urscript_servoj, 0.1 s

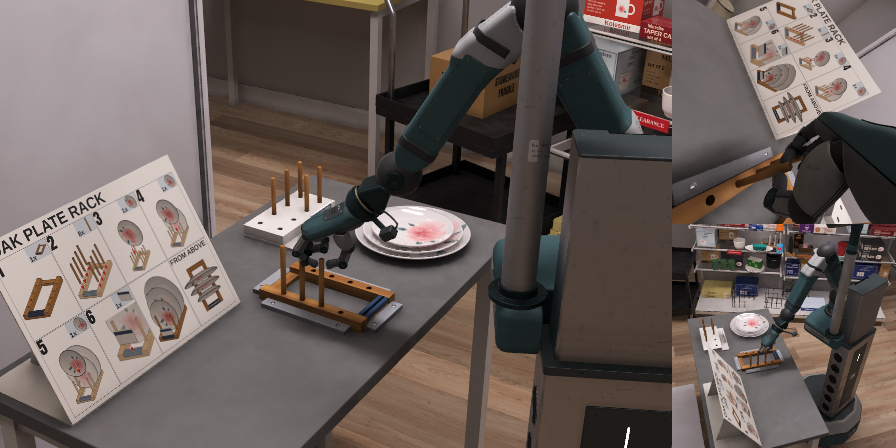R joints -82 22 128 -14 -14, 125 500 97, 17 11 -98, -6 99 10, 6, tips 18 31 106, 19 59 107, 7 45 63. Torso joints 598. Base. Camera -1357 308 939, 89 10 -45, 11 -99 0
servoj([-1.4298, 0.3823, 2.2423, -0.2436, -0.2521])
rq_move(239)
set_thumb([0.018, 0.031, 0.106])
set_index([0.019, 0.059, 0.107])
set_middle([0.007, 0.045, 0.063])
set_torso([0.598])
set_base([0.000, 0.000, 0.0000])

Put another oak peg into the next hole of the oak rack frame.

servoj([-1.4280, 0.3397, 2.2403, -0.2002, -0.2534])
rq_move(221)
set_thumb([0.018, 0.028, 0.106])
set_index([0.018, 0.066, 0.107])
set_middle([0.007, 0.043, 0.071])
